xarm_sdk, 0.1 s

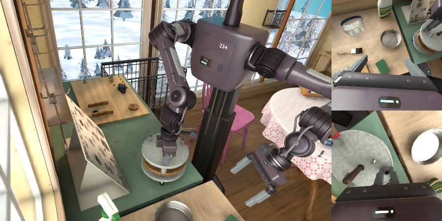R 513 102 155, 0 0 -100, 68 73 0, 17. L 492 394 258, 44 -36 -83, -64 -77 0, 110. Base. Camera 1032 481 836, -64 -51 -57, -67 73 11
right.set_servo_cartesian([513.4, 101.5, 155.1, -179.8, 0.1, 137.1])
right.set_gripper_position(128)
left.set_servo_cartesian([491.8, 393.9, 258.4, -179.7, -34.3, -39.9])
left.set_gripper_position(850)
base.move(0.0, 0.0, 0.0)

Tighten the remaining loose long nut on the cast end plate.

right.set_servo_cartesian([513.7, 102.1, 155.3, -179.8, 0.0, 137.0])
right.set_gripper_position(1)
left.set_servo_cartesian([492.3, 393.8, 258.3, -179.7, -34.3, -39.9])
base.move(-0.1, 0.0, 0.0)
